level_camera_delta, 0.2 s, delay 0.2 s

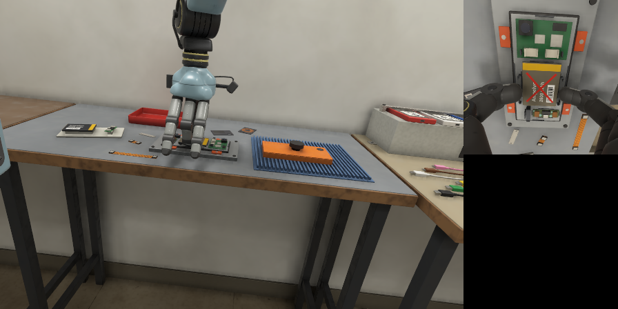R -78 231 657, 0 100 -1, -6 -1 -100, 49, tips 0 -37 160, 30 125 157, 0 35 161, -30 124 157. Camera 254, 4 37 93, 100 -10 0

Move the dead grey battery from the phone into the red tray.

R500502501501500500493t500504499i500500500m500495499r500500500
